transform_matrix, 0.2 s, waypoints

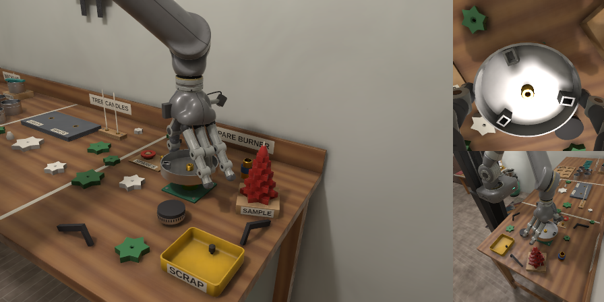R 579 -108 876, -1 -1 -100, -29 -96 1, 133, tips 0 -81 176, 30 120 161, 0 75 179, -30 122 159. Camera 65 -576 1239, 74 52 -43, 59 -80 5
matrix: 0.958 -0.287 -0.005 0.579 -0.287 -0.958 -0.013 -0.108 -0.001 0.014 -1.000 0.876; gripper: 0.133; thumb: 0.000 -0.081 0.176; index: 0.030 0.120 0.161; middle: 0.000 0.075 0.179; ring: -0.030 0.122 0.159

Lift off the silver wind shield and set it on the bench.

matrix: 0.959 -0.285 -0.006 0.579 -0.285 -0.958 -0.016 -0.108 -0.001 0.016 -1.000 0.876; gripper: 0.118; thumb: 0.000 -0.056 0.180; index: 0.030 0.113 0.167; middle: 0.000 0.038 0.180; ring: -0.030 0.114 0.165
